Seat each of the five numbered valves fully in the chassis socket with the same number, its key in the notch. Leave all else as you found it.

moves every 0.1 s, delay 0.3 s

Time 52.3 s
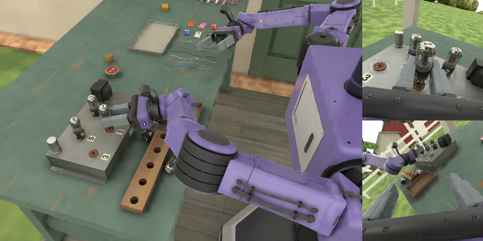C547 R523641478428507430438541567094e638614485 L444647398402518496496500600029e509600325

L501503500499499500500
L501506500499498500500
L501508500
L500508500
L500509499e499507501
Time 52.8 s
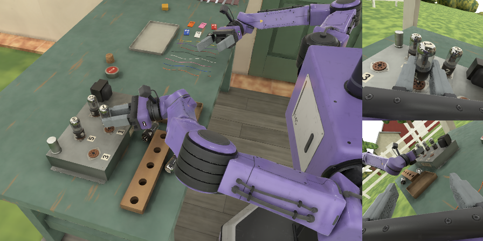C547 R524641478428507430438541567094e638614485 L444648398402517496495500600029e509600325

L500509499e499507500
Le499505498
hold
hold
L500504500
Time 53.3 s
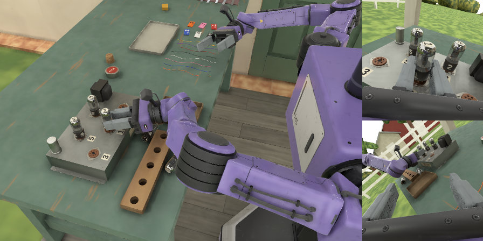C547 R524641478429507430438541567094e638614485 L444651398401516494494500600029e509603327

hold
L500505500
L500509500500500497500
L500514500500500495500
L500519500500500494500
L500522500500500494500
L500522500
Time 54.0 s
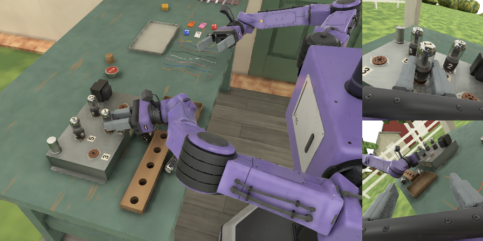C547 R524641477428507430438541567094e638614485 L444651398401516494494501600029e509604327

L500519500
hold
L500517500
L500510500500500496500
L500503500500500498500e499501497
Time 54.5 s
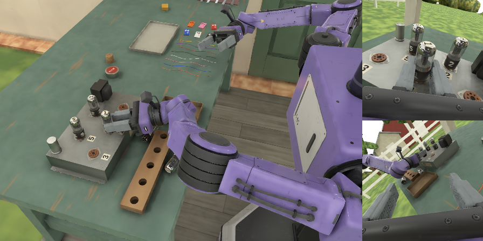C547 R524641477428507430438540567094e638614485 L444653398402517494494500600029e509604328

L500500500500500499500
L500497500500500500500
hold
hold
hold
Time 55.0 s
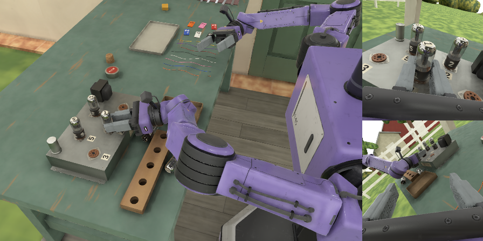C547 R523641478429507430438541567094e638614485 L444653398402517494494500600029e509605327

L500497500500500501517
hold
hold
hold
L501500500
L502496500
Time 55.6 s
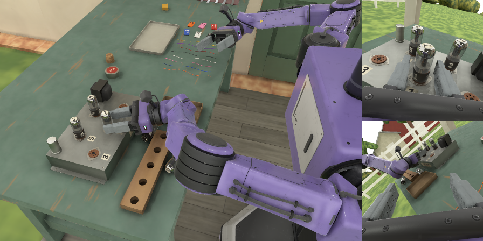C547 R523641478429507430438541567094e638614485 L444652398402516494494500600046e509604327

L505490500
L507483499500500499500
L511479498502499496500
L515478496505497492500e499486487
L519480494508495487500e499486484
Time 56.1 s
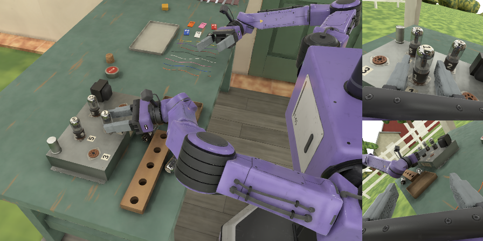C547 R523641478429507430438541567094e638614485 L445650398402516494494500600046e509603327

L521483491511494484500e498488482
L521485490512493482500e499488482
L522487490512493481500e499489482
L521490490512492480489e500491484
L521492490512492480500
